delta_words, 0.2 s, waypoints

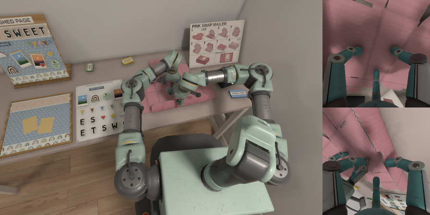R 139 748 545, -9 93 34, -70 18 -69, 53, tips 0 -36 138, 27 16 137, -32 18 138. L 116 800 661, 7 99 9, -88 2 47, 75, tips 0 46 147, 39 -23 146, -40 -23 146. Base. Camera 822, 6 85 52, 100 -7 0

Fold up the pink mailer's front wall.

R right 22 up 23 near 22 tipnear 9 cw 4 tipright 1 close 2t500504496i504502501m504498495 L left 1 down 11 tipaway 2 open 12t500499499i515491502m500499500 B500500500
